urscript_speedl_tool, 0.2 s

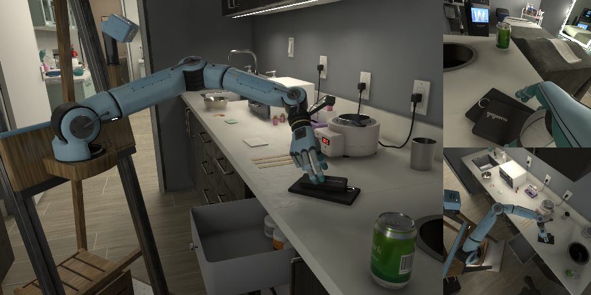R 261 384 895, 38 90 -23, -41 -6 -91, 95, tips 15 -8 124, 24 102 125, 6 102 125, -10 40 66, -21 39 60. Camera 1306, -2 32 95, 100 5 0

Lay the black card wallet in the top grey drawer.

speedl(in_tool([-0.021, -0.001, 0.049, 0.02, -0.01, 0.01]), a=5)
rq_move(2)
set_thumb([0.000, 0.000, 0.000])
set_index([0.000, 0.000, 0.000])
set_middle([0.000, 0.000, 0.000])
set_ring([0.000, 0.000, 0.000])
set_little([0.000, 0.000, 0.000])
